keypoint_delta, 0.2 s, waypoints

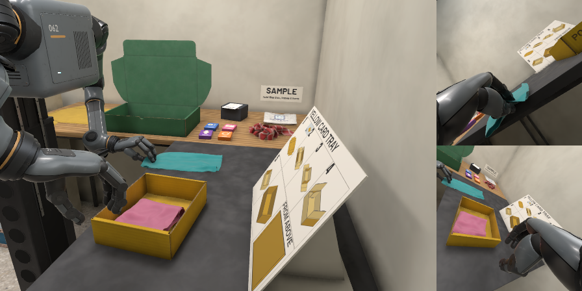R -202 269 418, 16 98 13, 75 -21 63, 34, tips 17 21 123, 26 72 125, 6 71 125, -15 72 121. L -246 436 989, 72 69 -8, -69 72 7, 0, tips 16 -41 124, 24 -57 126, 6 -58 125, -13 -49 120. Base. Camera 444, 0 35 93, 100 -1 0

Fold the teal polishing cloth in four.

R500500500497501497504499503t500500500i500501500m500501500r500500499 L501500500499500500499501500t502488495i499510497m500506498r500500500 B500500500
